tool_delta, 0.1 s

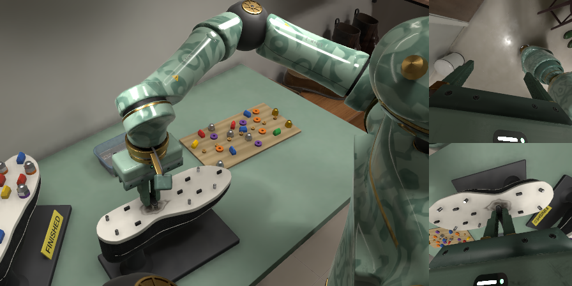R -106 601 540, -5 100 6, -81 0 -59, 11. L 43 487 -127, 0 100 0, 23 0 97, 110. Base. Camera 787, 1 66 75, 100 -2 0

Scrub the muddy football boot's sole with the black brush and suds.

R502516502500500500489 L500500500 B500500500
